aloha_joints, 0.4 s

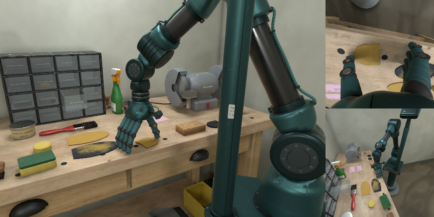R joints -77 22 117 -2 41 -69, 121 465 24, -2 2 -100, -84 55 3, 126, tips 0 -76 145, 35 74 147, 12 74 147, -12 74 147, -35 74 147. Camera -588 191 379, 92 25 -30, 26 -96 0
[-1.337, 0.381, 2.037, -0.034, 0.712, -1.204, 1.00, 0.000, -0.076, 0.145, 0.035, 0.074, 0.147, 0.012, 0.074, 0.147, -0.012, 0.074, 0.147, -0.035, 0.074, 0.147]

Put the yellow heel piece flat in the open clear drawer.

[-1.340, 0.386, 2.039, -0.034, 0.704, -1.201, 1.00, 0.000, -0.076, 0.145, 0.035, 0.074, 0.147, 0.012, 0.074, 0.147, -0.012, 0.074, 0.147, -0.035, 0.074, 0.147]
